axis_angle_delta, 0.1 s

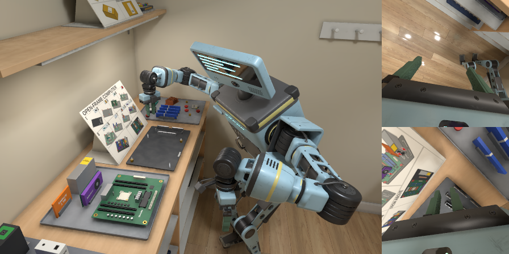R 455 -436 106, 0 0 -100, -94 -33 -1, 23. L 430 363 106, -1 0 -100, -34 -94 0, 110. Base. Camera 778 891 786, -34 -80 -50, -92 39 2

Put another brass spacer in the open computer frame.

right position: -3.1 -5.3 0.6; rotation: 0.00 0.00 -1.00 4.5
left position: 0.0 0.0 0.0
base: 0.0 0.0 0.0
